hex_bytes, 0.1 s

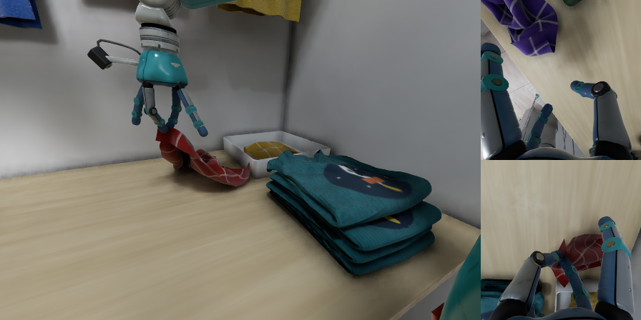R -148 66 343, -10 99 1, 32 2 95, 0, tips 0 -6 123, 75 0 122, 0 6 122, -84 0 118. L -460 63 -14, 0 100 0, -65 0 76, 43, tips 0 29 123, 96 0 108, 0 -28 124, -95 0 110. Base. Head -40 22. Camera 1034, 0 37 93, 100 0 0

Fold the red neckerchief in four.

8097A77957FB82B89FFFF800800800800800800800800800800800800800800800800800800A76800800800800800800800800800800800800800800800800800
